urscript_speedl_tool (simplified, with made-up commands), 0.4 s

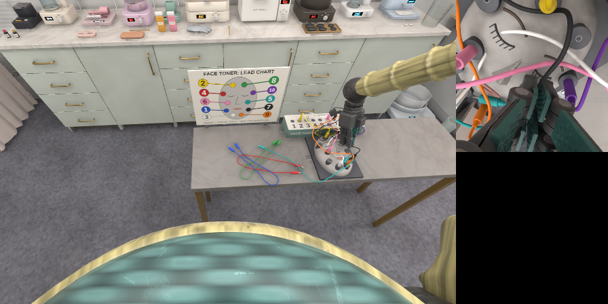R 507 711 586, 17 94 -28, 84 1 55, 3. Base. Camera 808, 0 80 60, 100 0 0

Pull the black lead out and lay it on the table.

speedl(in_tool([0.017, -0.001, 0.017, 0.00, 0.00, 0.00]), a=5)
rq_move(255)
set_base([0.000, 0.000, 0.000])
